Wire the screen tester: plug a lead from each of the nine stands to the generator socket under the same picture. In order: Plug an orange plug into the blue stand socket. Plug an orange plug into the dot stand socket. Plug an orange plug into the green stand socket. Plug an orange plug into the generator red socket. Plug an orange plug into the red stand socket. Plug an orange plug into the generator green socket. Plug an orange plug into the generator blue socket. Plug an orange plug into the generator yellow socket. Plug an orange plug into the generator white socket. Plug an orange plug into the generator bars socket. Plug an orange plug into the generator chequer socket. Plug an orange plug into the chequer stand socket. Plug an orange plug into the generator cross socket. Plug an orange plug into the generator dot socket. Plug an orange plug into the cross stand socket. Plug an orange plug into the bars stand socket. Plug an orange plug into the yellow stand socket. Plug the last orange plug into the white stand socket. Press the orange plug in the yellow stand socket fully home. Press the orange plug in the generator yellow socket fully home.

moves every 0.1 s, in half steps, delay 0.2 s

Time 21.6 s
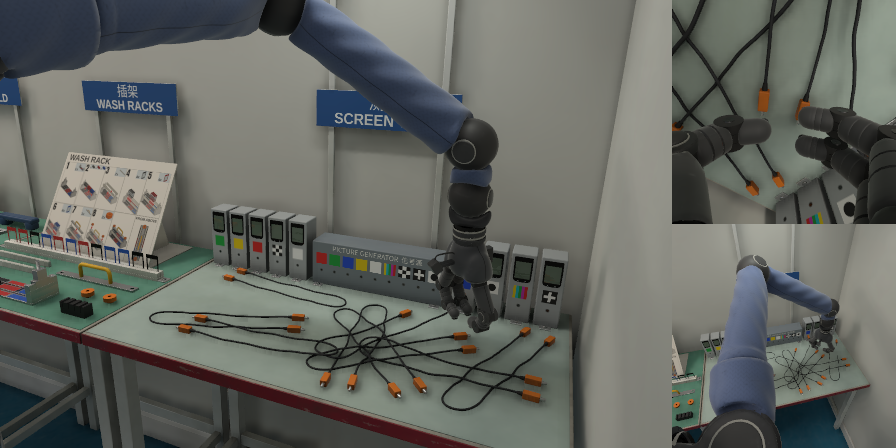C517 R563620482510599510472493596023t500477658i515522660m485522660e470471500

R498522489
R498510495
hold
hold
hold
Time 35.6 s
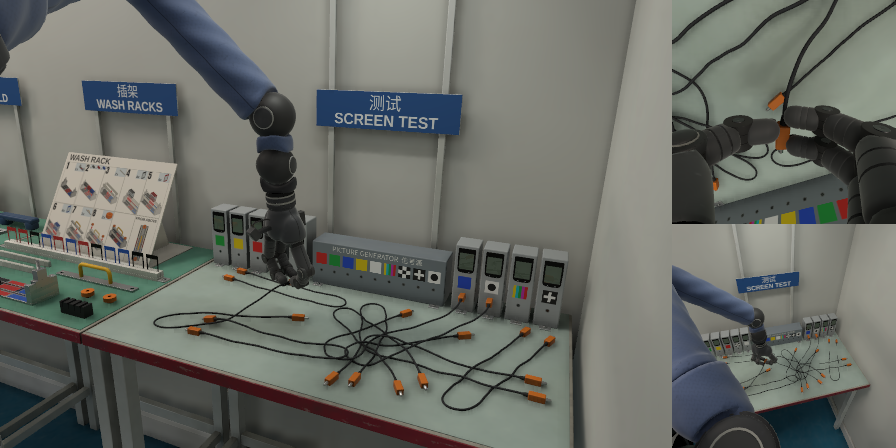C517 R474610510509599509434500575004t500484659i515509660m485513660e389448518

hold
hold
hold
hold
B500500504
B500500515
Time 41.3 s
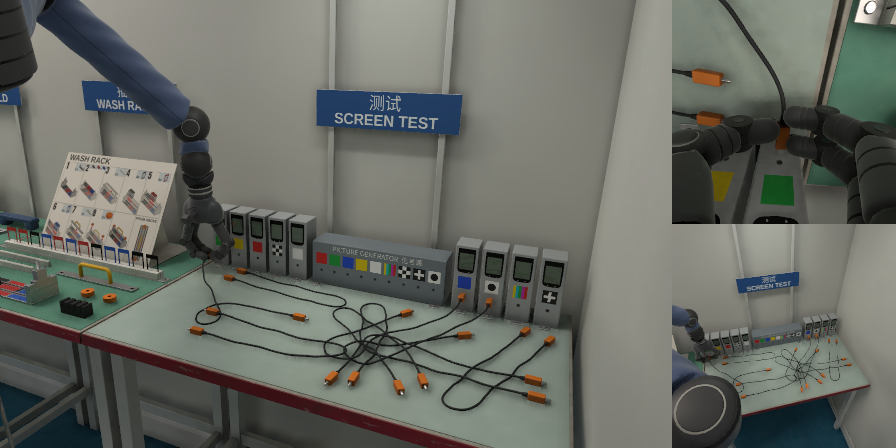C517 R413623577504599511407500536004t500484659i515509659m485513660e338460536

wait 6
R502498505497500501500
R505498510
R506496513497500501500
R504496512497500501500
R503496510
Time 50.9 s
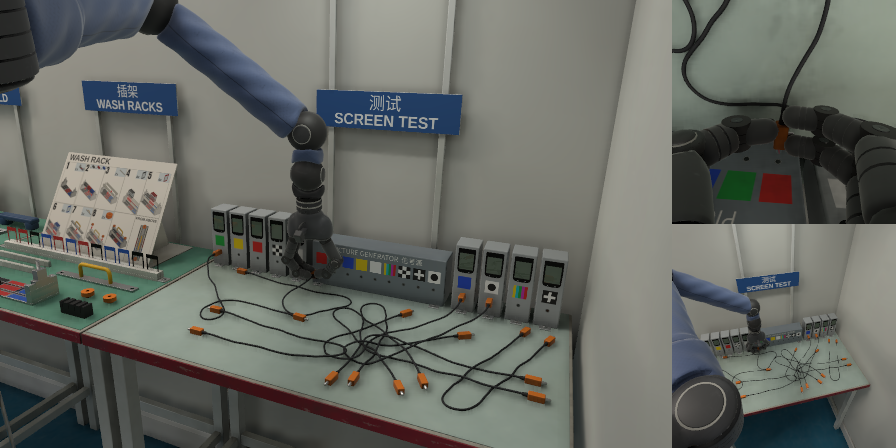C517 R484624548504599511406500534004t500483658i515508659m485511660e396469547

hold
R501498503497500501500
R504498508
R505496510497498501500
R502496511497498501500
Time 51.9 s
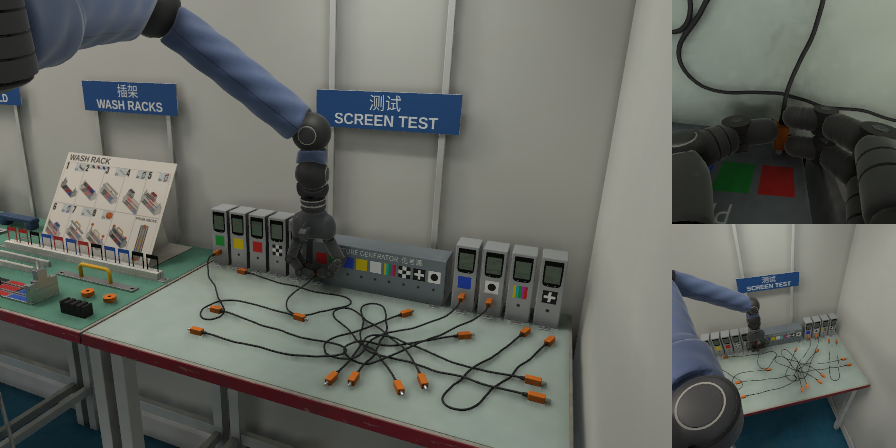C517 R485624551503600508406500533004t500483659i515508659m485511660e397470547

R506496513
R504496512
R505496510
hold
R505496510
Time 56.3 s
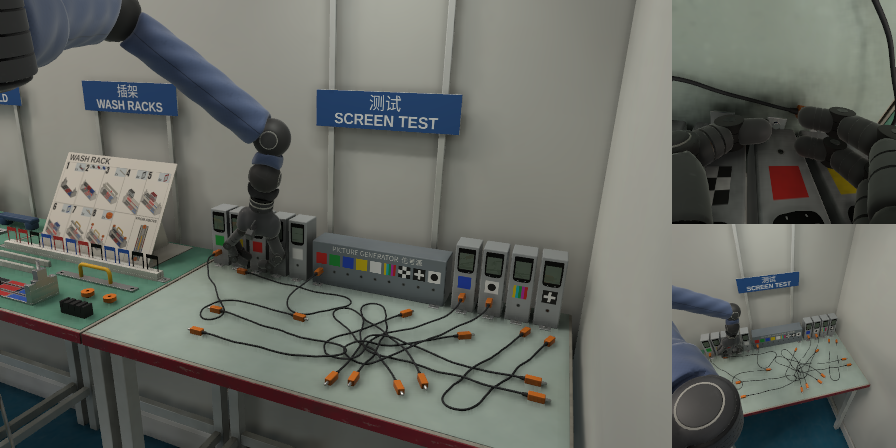C517 R443626571482595524404478518022t500477658i515522660m485521660e376473548

R500514500
R498508499
R497504497
R495502492
R493500485
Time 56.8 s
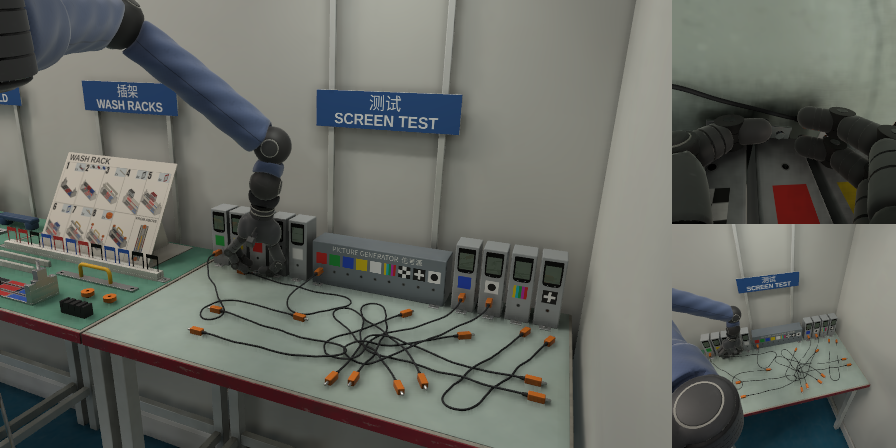C517 R443631571482595524404478518022t500477658i515521659m485521660e377477548

R487498478
R483496470
R481496465
R479496463
R478498460
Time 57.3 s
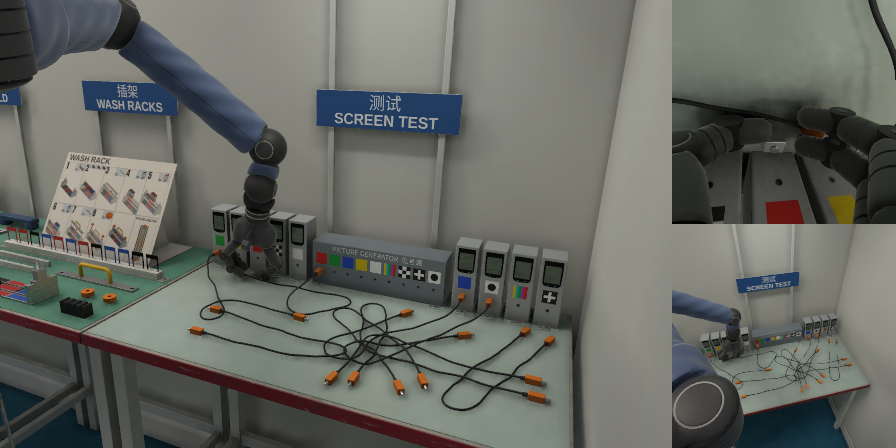C517 R440631565483595525404478518022t500477658i515522660m485521660e374477548

R478498460
R479496463
R481496465
R483498470
R485498476
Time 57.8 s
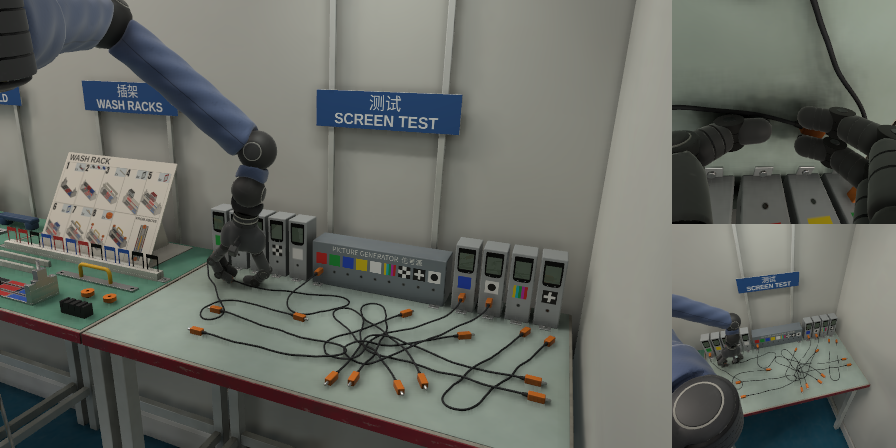C517 R435631555483595525404478518022t500477658i515522660m485521660e370476547

hold
hold
hold
R499488497500492500500
R496478499499484497500
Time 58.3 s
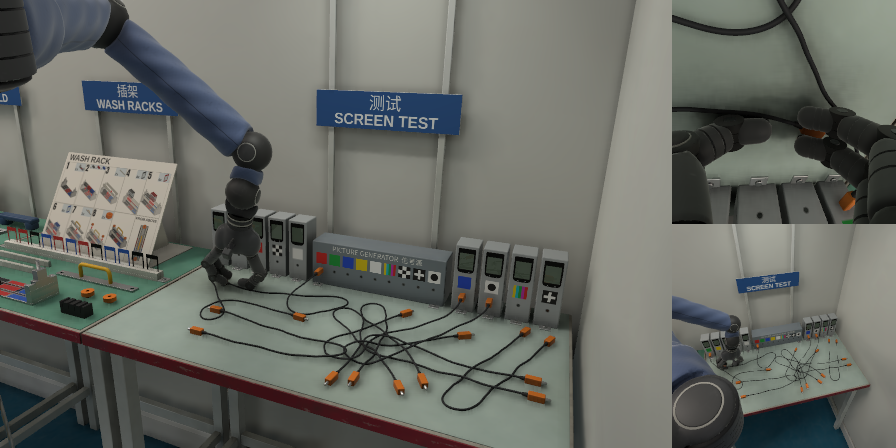C517 R433631552483595524404478518022t500477658i515522660m485521660e369476547

R496476501500466494500
R495480502499448491500
R492484505497440490500
R487488508497438490500
R484492509497438490500
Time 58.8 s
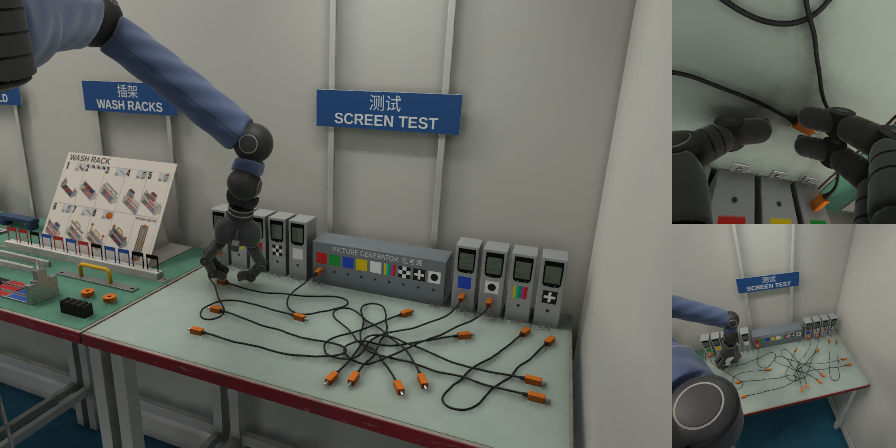C517 R432627553481597517403484483022t500477658i515522660m485521660e364476546

R484496509498440489500
R484498509500442489500
R485498507499446491500e469522493
R488498504498456493500e472514494
R490498503499468496500
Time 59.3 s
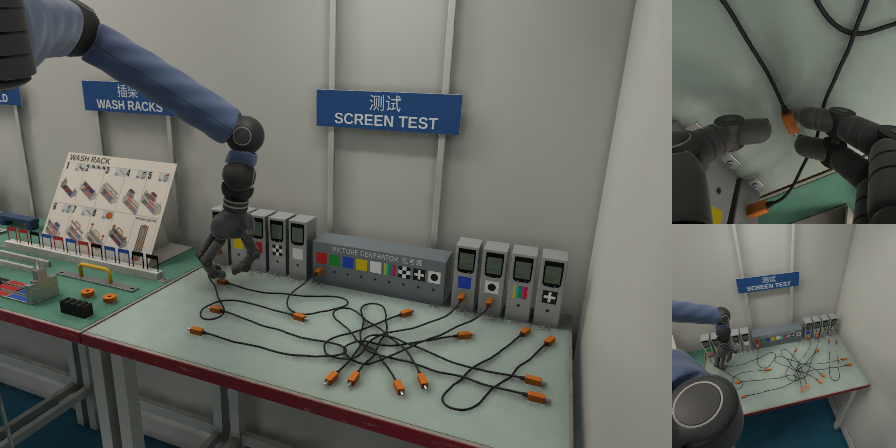C517 R428626555484599505426491434022t500477658i515522660m485521660e352481544

R495498502499484497500
R496500499
R498496499501500498500
hold
R497498497502498501500t500504500i500496500m500496500
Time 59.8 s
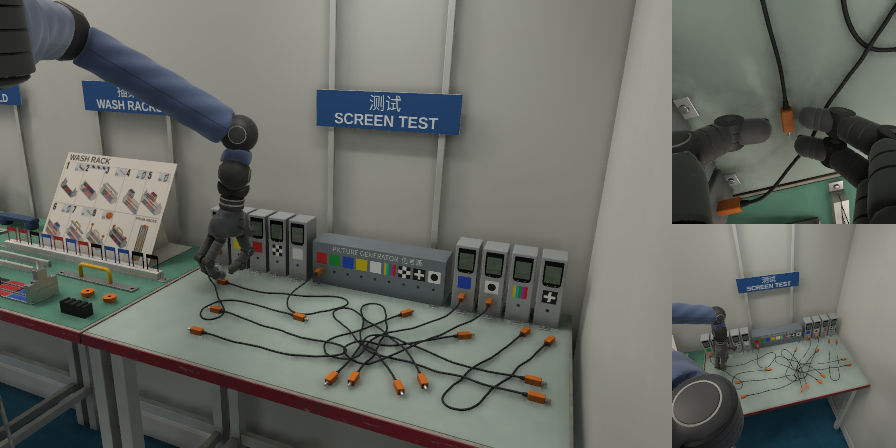C517 R427626556486599502436492423022t500477658i515522660m485521660e349483543

R498508493502490501500i500495500m500495500
R500518487500482500500t500504500m500495500
R500522489500478500500t500503500i500495500m500495500
R498520495503480499500t500503500i500495500m500495500
R497512497503488499500t500503500i500495500m500495500
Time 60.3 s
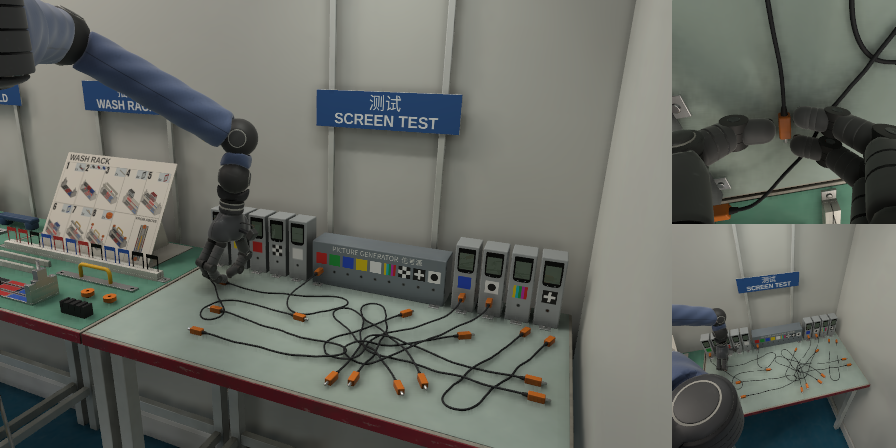C517 R427630554486599500445492417012t500481658i515516660m485516660e349487543

R499504497t500501500i500495500m500501500
Rt500498500i500495500m500501500
Ri500495500
Rt500503499i500498499m500498500
Rt500511495i500494496m500492497
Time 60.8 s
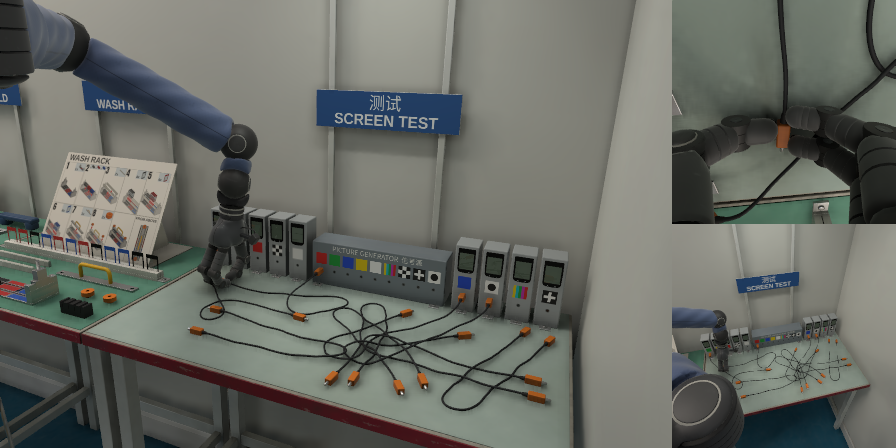C517 R427632554486599501450494414008t500481658i515510660m485515659e348489543

R499498497500500500500t500518490i500488493m500487493
Rt500519488i500486492m500485492
Rm500485492
Rt500519488i500486492m500485492
hold
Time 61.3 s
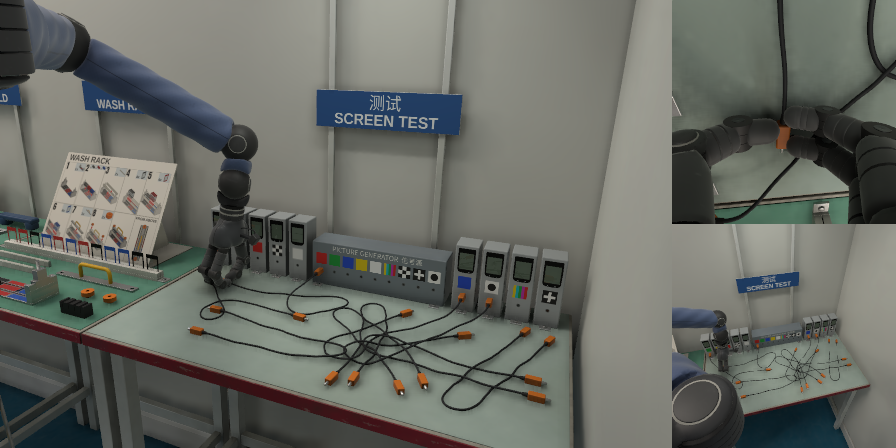C517 R427632554486599501450494414004t500485658i515509659m485513659e349489543

Ri500485492
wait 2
R499488497500504500500
R499476497500512500500
R501468498501528498500
R503466499501544496500
R508464501501560496500
R511464504501570496500
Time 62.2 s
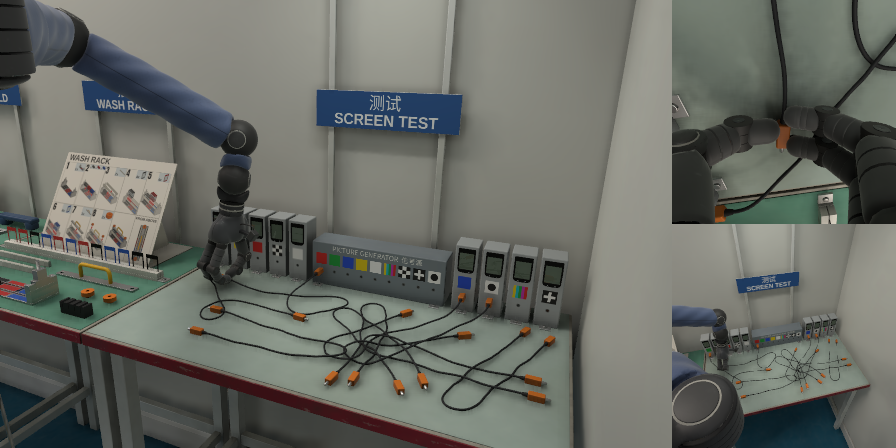C517 R428628554487599503438494422004t500485659i515509659m485513659e347484543

R519466507501572496500e507458498
R523470508501572496500
R527478514501574496500
R527486520501574496500
R522498521499568496500
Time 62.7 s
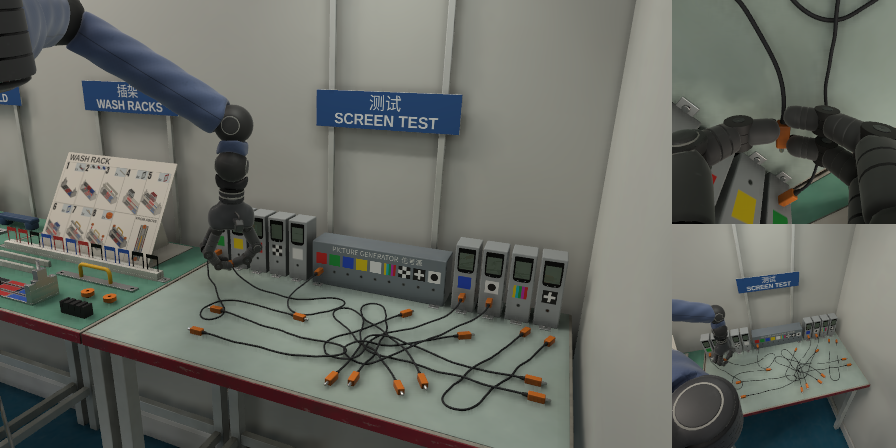C517 R433620557494599510403497476004t500485659i515509659m485513659e348473542

R518506519499560496500
R514510520501550496500
R512510519503538497500
R510512519501520498500
R509514516
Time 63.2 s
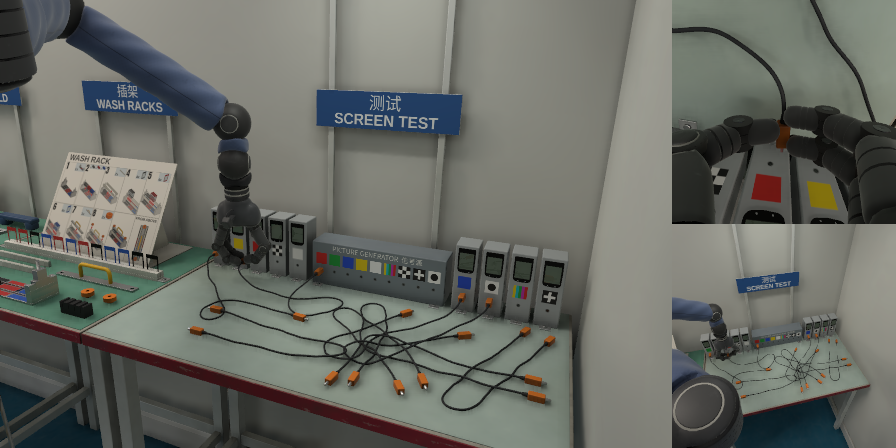C517 R439621563503599511405499532004t500485659i515509659m485513659e348472542

R505508510501500498500
hold
hold
hold
R501496503497500501500
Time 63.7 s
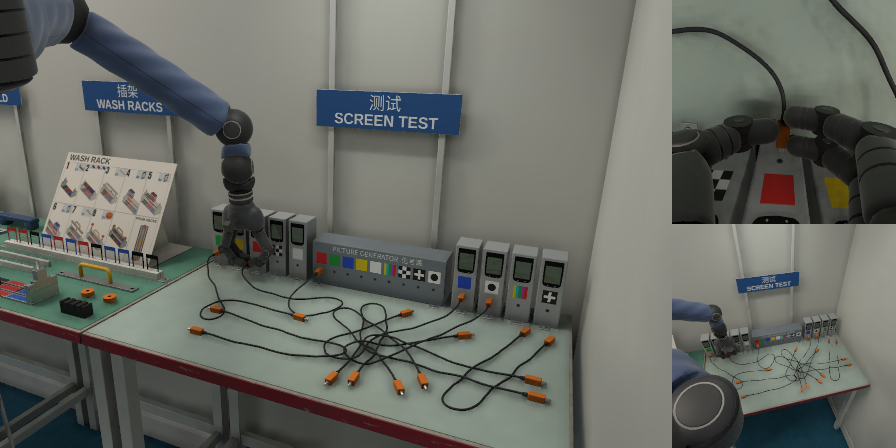C517 R441624566505599511407500537004t500485659i515509659m485513659e349474543

R505496508495500502500
R507498511
R507498511497500501500
R505496510
R503494510e519498505
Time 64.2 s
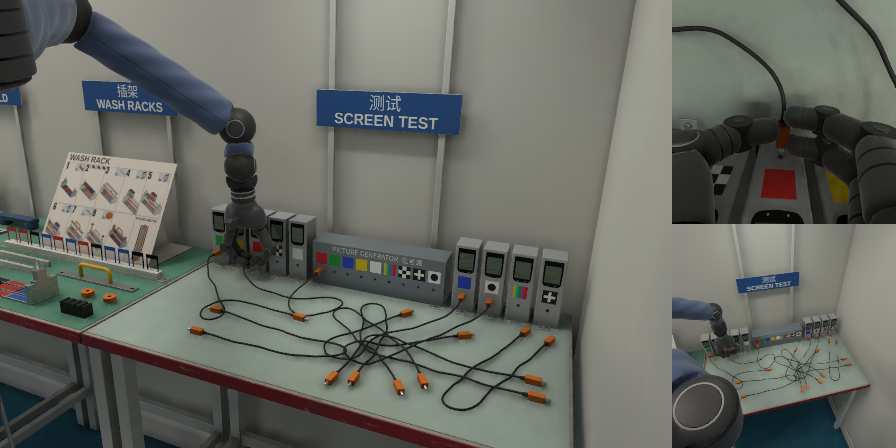C517 R442624568504600509407500537004t500485659i515509659m485513659e352474543

R502496507
R505496510
R504498512
R506498513
R506496513
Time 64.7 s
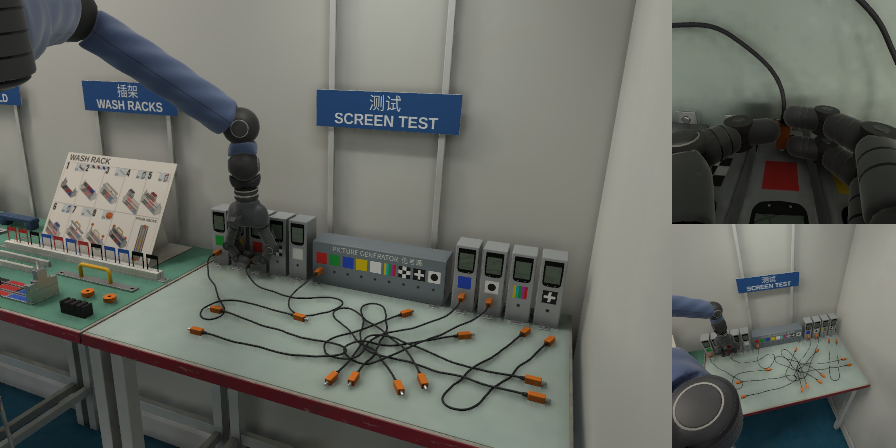C517 R443624570503600508407500537004t500485659i515509660m485514659e354474544

R506496513
hold
hold
hold
R502496505
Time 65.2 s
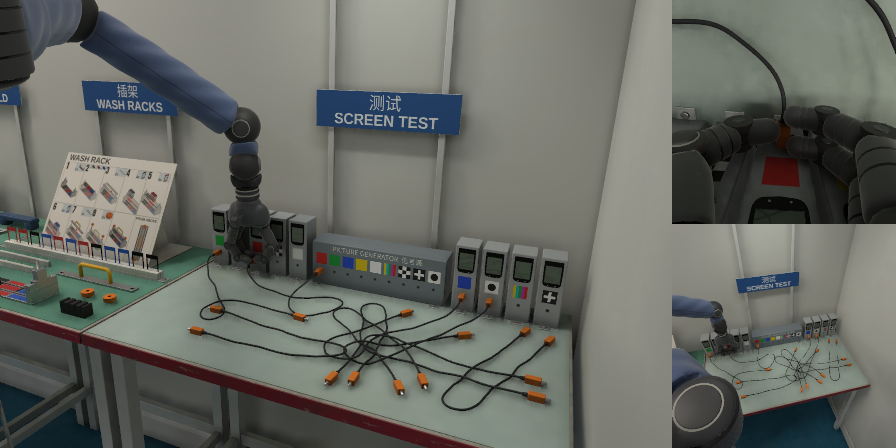C517 R443624571503600508407500536004t500485659i515509660m485514659e355474544

R500496500
R497496497
R498496495
hold
hold
hold
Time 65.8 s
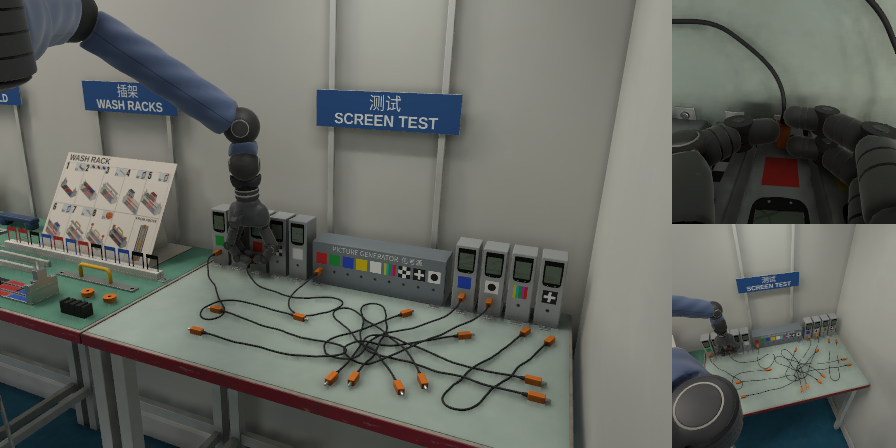C517 R443624571503600509407500536004t500485659i515509660m485513659e354474544

Rm500484492
Rt500513491i500491494m500489495
Rt500502497i500503498m500500499
Rt500493500i500512500m500507501
Rt500492500i500513501m500508501
Rt500491502m500508501
Rt500496500
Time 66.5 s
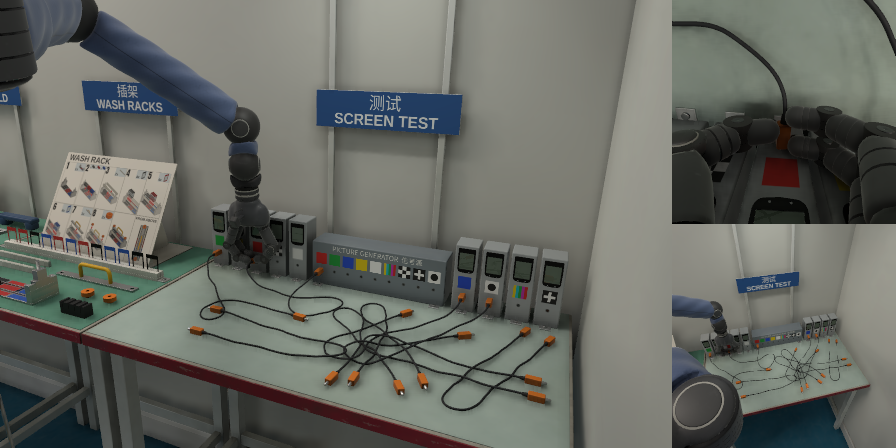C517 R443624571503600508407500537012t500482658i515515659m485517660e354473544

Rt500499500i500501500m500501500
R497496497t500501500
R495486490500498500500t500501500
R495474483500492500500
R497470478500472500500
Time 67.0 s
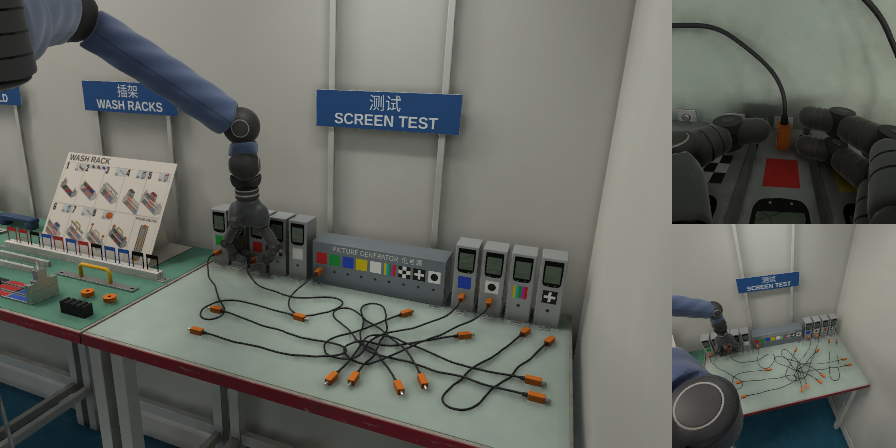C517 R443623570503600508407500537023t500476659i515522660m485522660e354473544

R498474476499452502500
R501476475499440502500
R504476472499432502500
R507478469499428502500
R508480467499426504500
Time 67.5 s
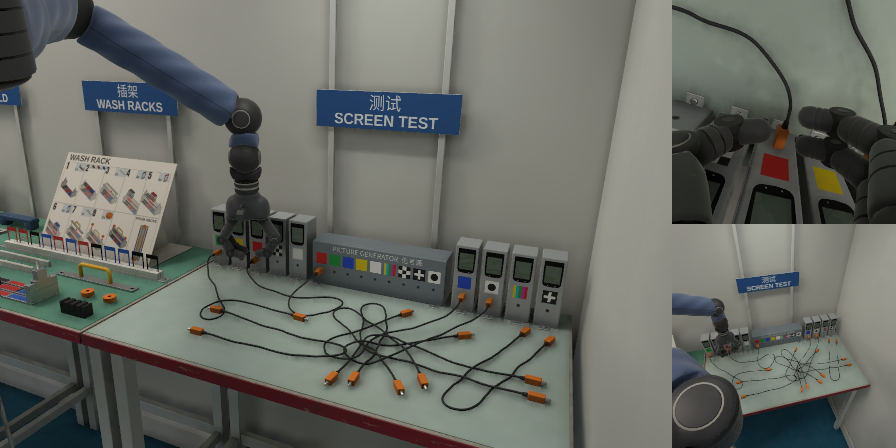C517 R443617565499600509400500499023t500477659i515522660m485522660e353473543

R508480467499426504500e527508508
R510480467499428502500
R512482466499428502500
R513486464499426502500
R515488465499426502500e531500507
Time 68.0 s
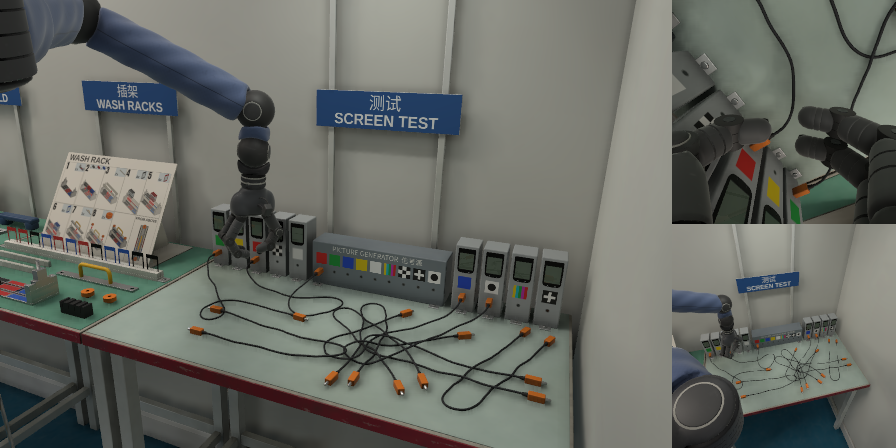C517 R445612556493600505423498436023t500477659i515522660m485522660e357475545

R514490467499428502500e540480506
R514488467499428502500e532490505
R515490465499426502500e528484504
R514492467497426501500e526494503
R516492467499428502500e511514504
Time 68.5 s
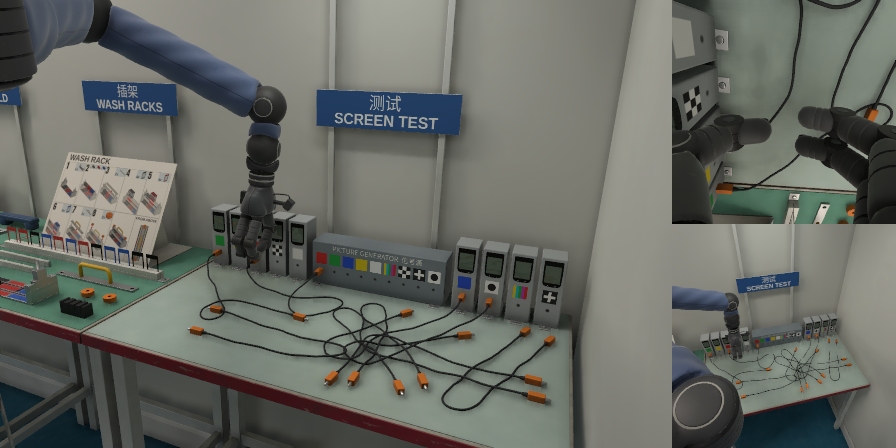C517 R450610547490600499482497402023t500477659i515522660m485522660e363472546

R517494466500428500500e499532504
R517496466498426499500e495536502
R516496467498426499500e497514501
R515498465498428499500e502500501
R517496466498428499500e496512501
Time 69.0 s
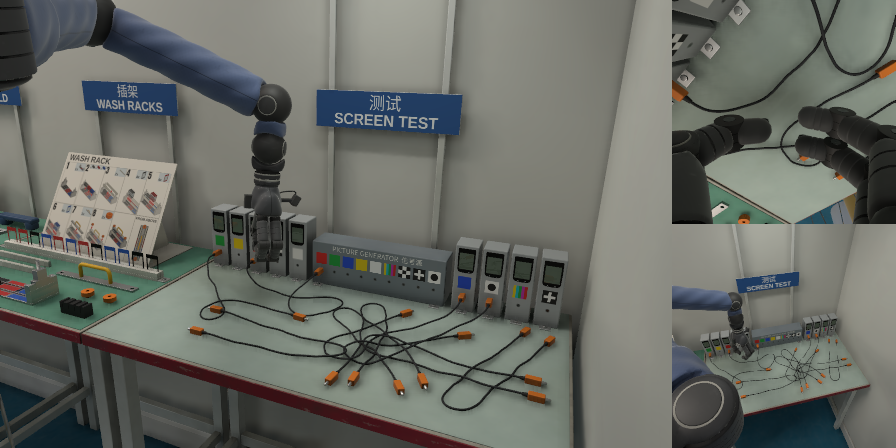C517 R455609538493599492549496413023t500477659i515522660m485522660e363476546

R517498466499426497500e487530500
R516502467499426497500
R518500468499426497500
R517504466498428499500
R518502468500428500500
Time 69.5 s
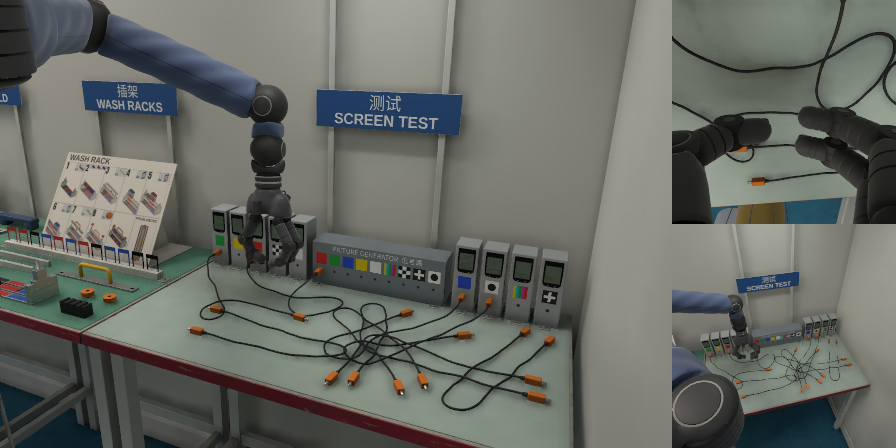C517 R460610530501599489593495464023t500477659i515522660m485522660e359483546

R519504466500426500500
R520506467501426498500e498540499
R518508468499428497500e498536499
R518508468499428497500e504540499
R518512468498426499500e510542502
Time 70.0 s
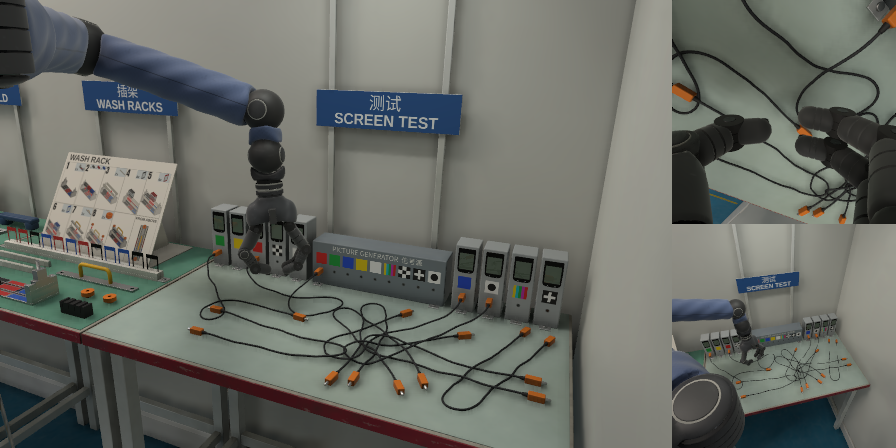C517 R466611521509599492595494532023t500477659i515522660m485522660e357493545

R521510471501428498500e523536502
R520520469500438500500e528540504
R521522471500452500500
R523534472500472500500
R523542477
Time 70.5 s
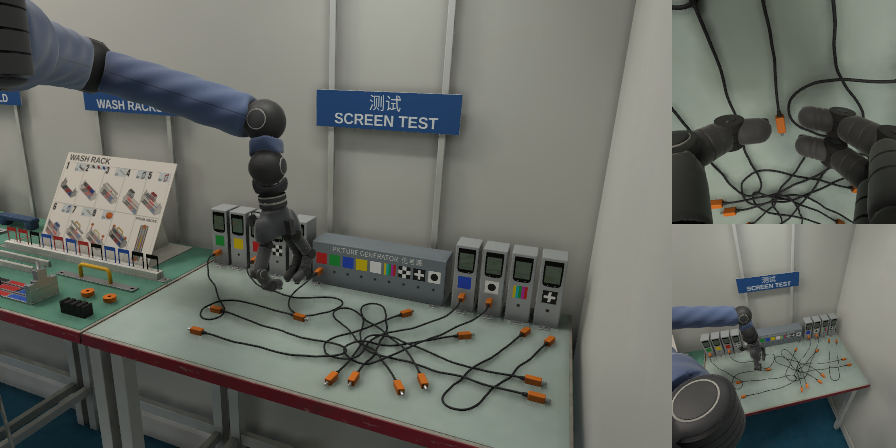C517 R471616514513599499557493582023t500477659i515522660m485522660e362503546

R516538486
R508528496
R500514500501500498500
hold
hold
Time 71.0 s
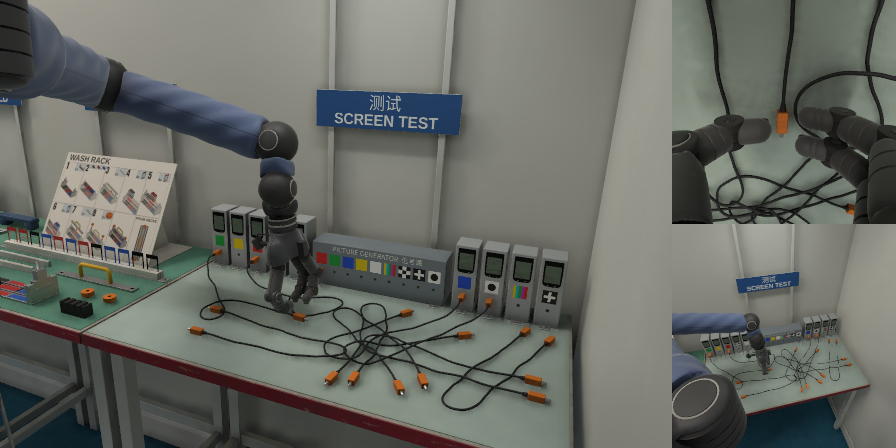C517 R476626511513599500551493586023t500477659i515522660m485522660e367511546

hold
R499506497t500504500i500496500m500496500
R499516497t500505500i500495500m500495500
R497520497i500495500m500495500
R498518495t500503500i500495500m500495500
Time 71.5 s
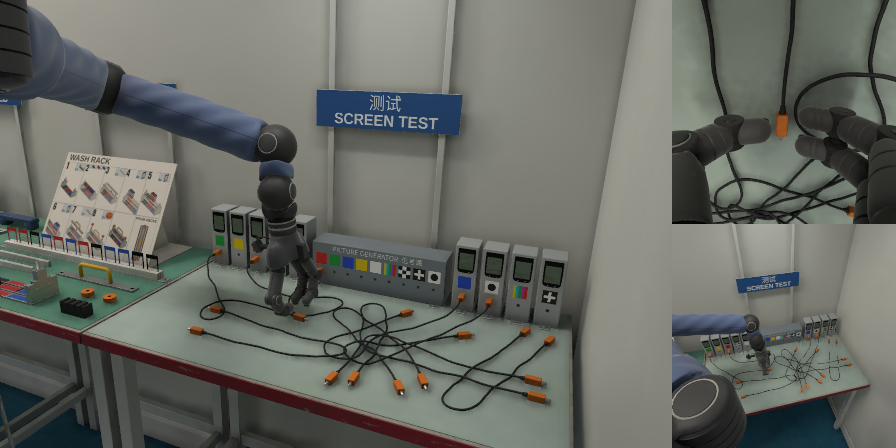C517 R476628510514599500551493586019t500479659i515520660m485520660e367513546

R493512489t500503500i500495500m500495500
R491504484t500503500i500495500m500495500e498506499
R491502484t500504500i500495500m500501500e500502500
R493504489t500504500i500495500m500501500
Rt500499500i500499500m500499500
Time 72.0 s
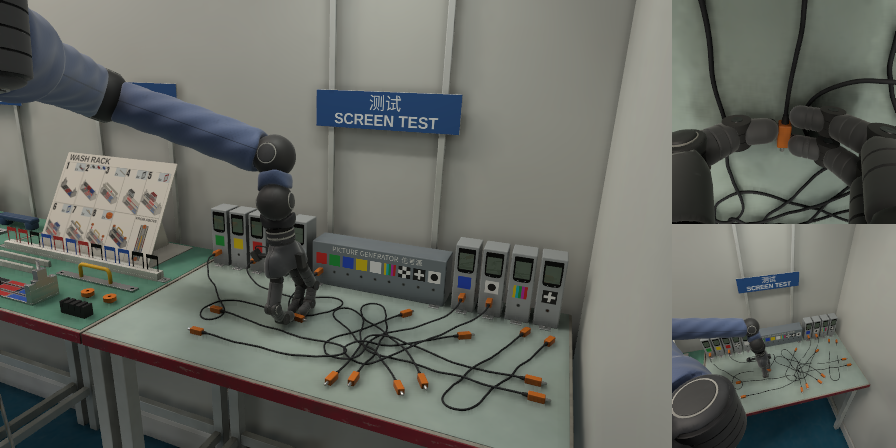C517 R475631509514599500550493586007t500484659i515513660m485514660e366515545

Rt500501498i500497498m500496499
R498504495
hold
Rt500502499
hold
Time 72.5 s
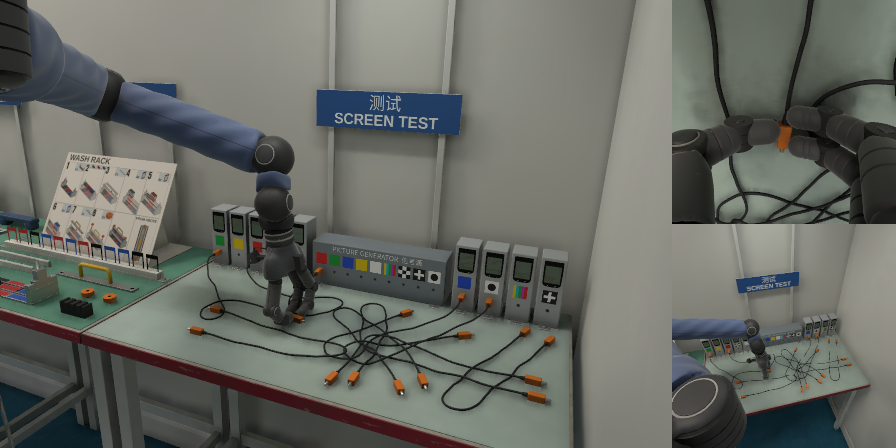C517 R475632508514599500550493586006t500485658i515512659m485515659e366515545

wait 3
R495500492
R493498489
R493498489
R495498492
R496498492
R498498495
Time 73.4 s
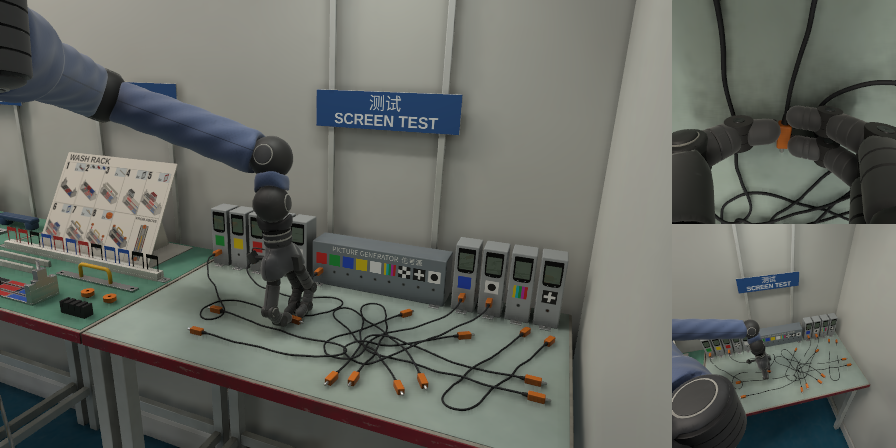C517 R474632507514599500550493586006t500485658i515511659m485515659e366516545

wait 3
Rt500501499i500499499
Rt500499500i500502500m500500501
Rt500496501i500506501m500503501
Rt500495501i500507501m500504501
Rm500505501
Ri500503500
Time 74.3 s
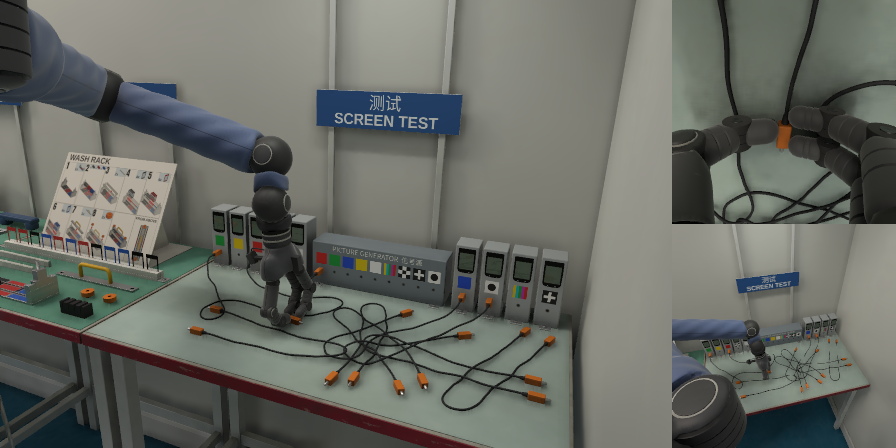C517 R473632506514599500550493586012t500482659i515516660m485517660e366516545

Rm500501500
hold
hold
hold
R498498499
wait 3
Rt500506500i500495500m500495500
hold
Ri500495500m500495500
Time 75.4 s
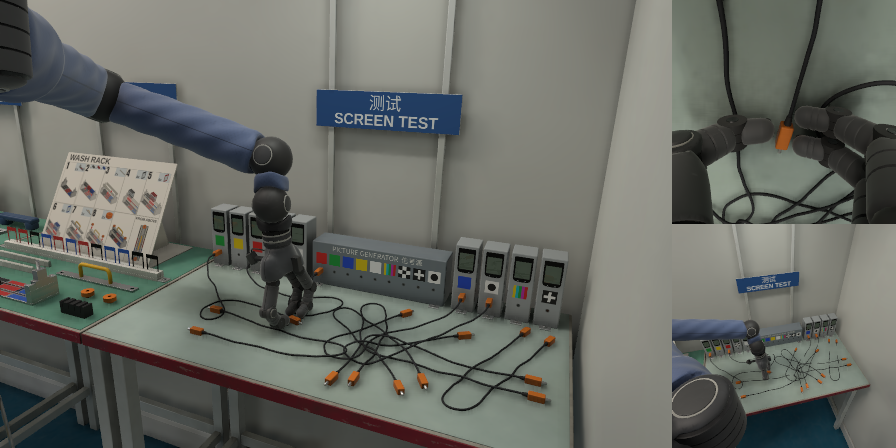C517 R473632507514599500551493586017t500480659i515519660m485519660e366516545

Rt500504500i500495500m500495500
Rt500498500i500494500m500500499
Rm500501499
Rt500504497i500496497m500496498
Rt500513493i500492494m500490496
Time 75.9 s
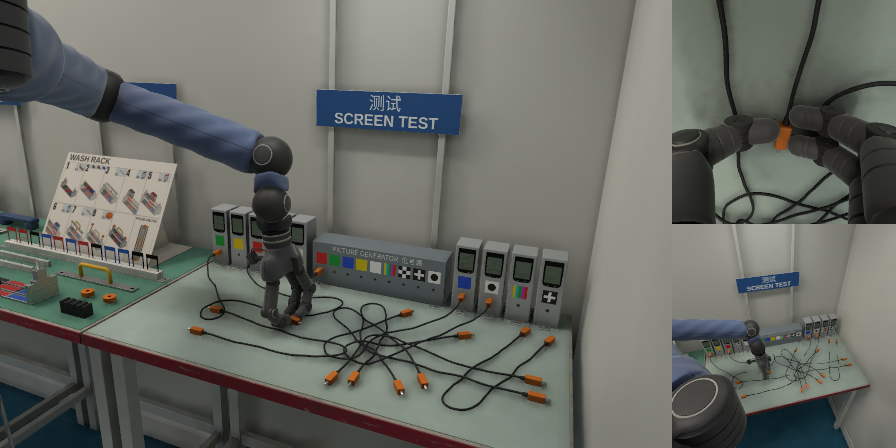C517 R473632507514599500551493586008t500483659i515512661m485515660e366516545

R499498497t500519488i500487491m500484492
Rt500519487i500486491m500484491
Rm500483492
hold
Rt500519487
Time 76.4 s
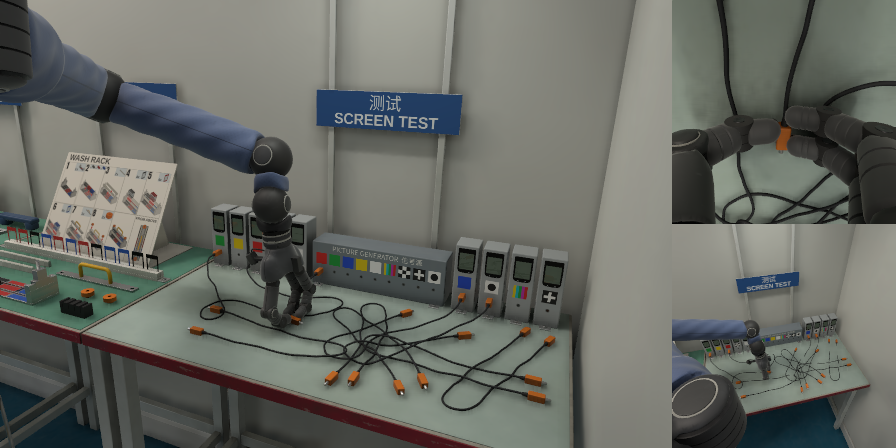C517 R473632506514599500551493586004t500485659i515510659m485514659e366516545

Ri500486492m500483491
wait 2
R498480499
R500466500500504500500
R500466500499522497500
R499472502499544497500
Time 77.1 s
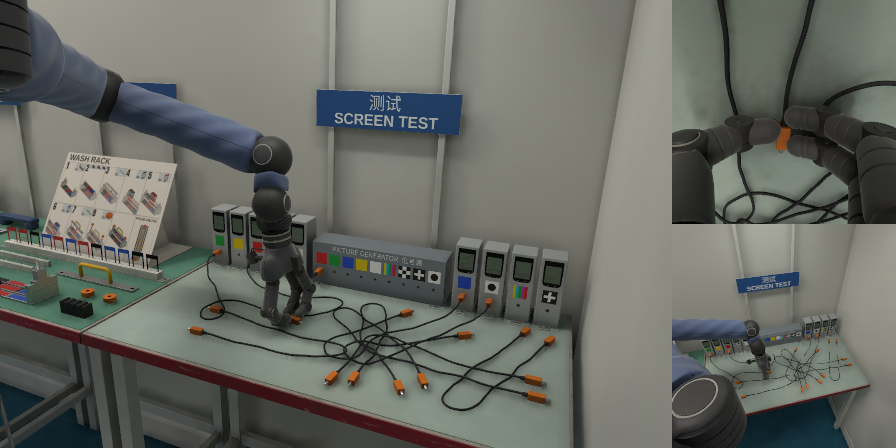C517 R473630507514599500551493586004t500485659i515510659m485514660e365513545

R501474504499562497500e496468505
R502474507499572496500e501464504
R504474508499576496500e507466505
R505474510499574496500e515464505
R505476510499574496500
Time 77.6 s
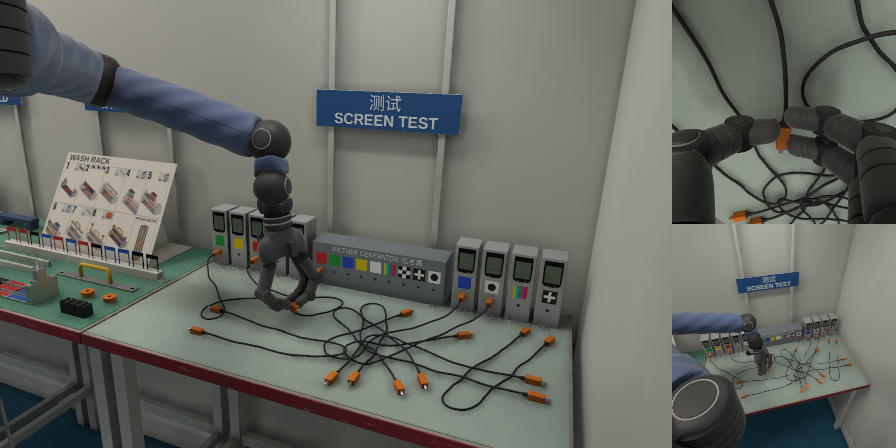C517 R474623508514599492586492550004t500485659i515510659m485514660e364505546

R506476513499576496500
R508478513499576496500
R507478515499576497500e546460508
R507480515499576497500e552454508
R509482516499576496500
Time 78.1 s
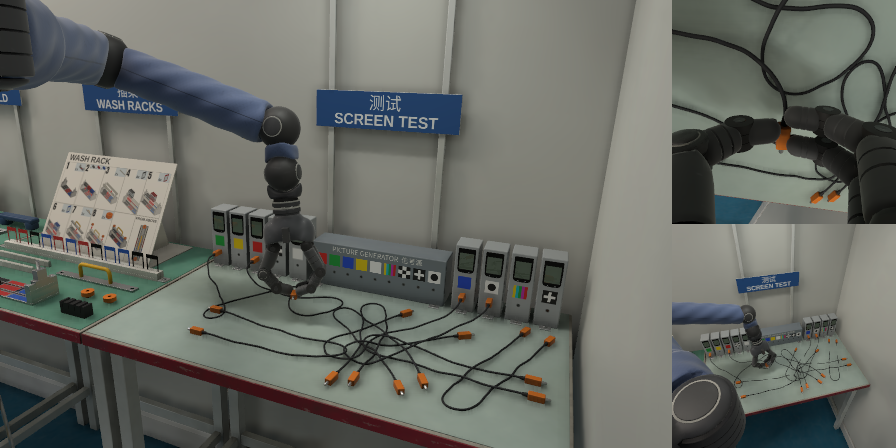C517 R476617512509598483598488482004t500485659i515510659m485514660e371494548

R511486517499576496500
R510486519499576496500
R510488519499576496500e568456499
R511490521501576496500
R512492519501574498500
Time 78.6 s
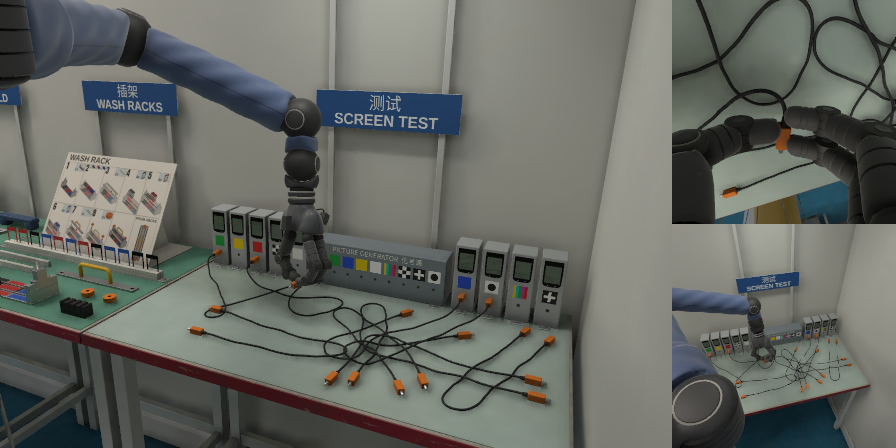C517 R479614517498598480561485422004t500485659i515510659m485514660e386481549

R510492519498576499500
R512494519497576501500
R510496519499576504500e590458486
R513498517499576502500e594460481
R513500517499576502500e588462479
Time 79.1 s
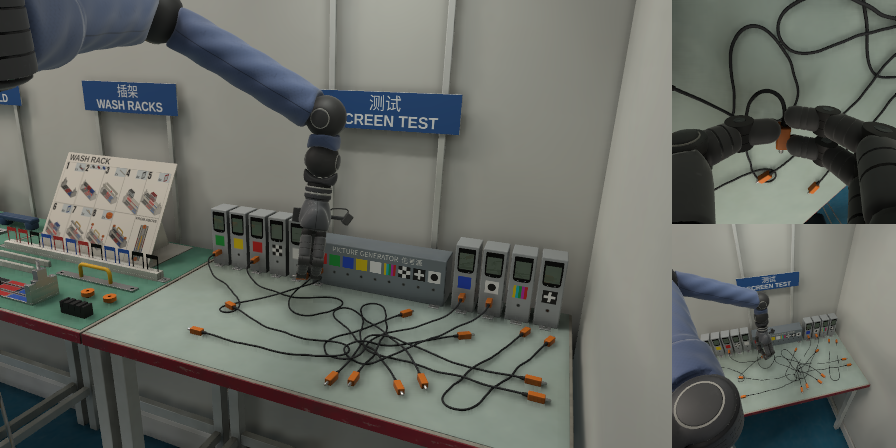C517 R482613523485598484496483402004t500485659i515510659m485514660e406469547

R510500519499576502500
R508502518499576502500
R508502518499576502500
R509504516497576503500
R509504516499576504500
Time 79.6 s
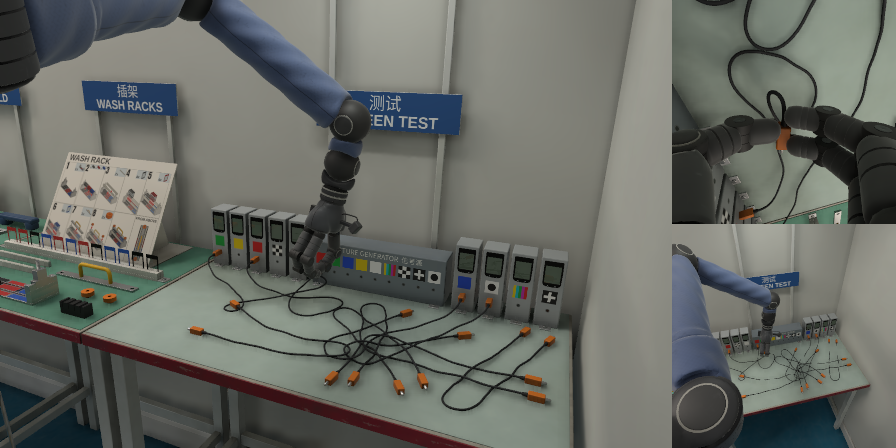C517 R485614529475597497432481429004t500485659i515510659m485514660e425459541

R511506517499576502500e556476475
R507506517497576501500e547476476
R505508515497574501500
R505508515497570501500
R507508515499564502500
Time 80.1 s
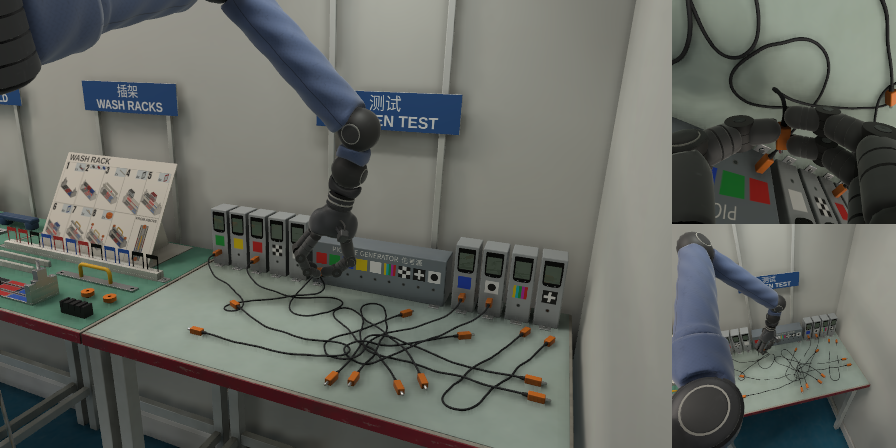C517 R488617535476596513403477491004t500485659i515510659m485514660e437451535

R509514522500544500500
R511520527500524500500
R513522530
R511518523501502498500
R504508512
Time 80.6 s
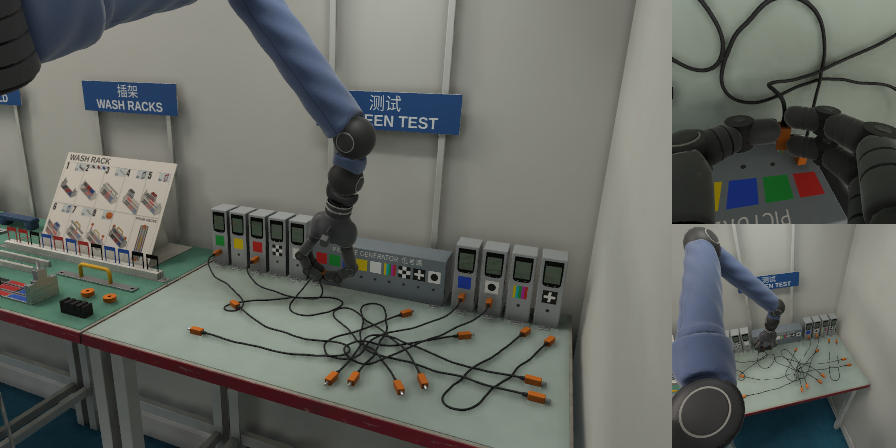C517 R491621541482596521408475532004t500485659i515510659m485514660e442452533

hold
hold
hold
R501496503498500499500
R504496508497500501500
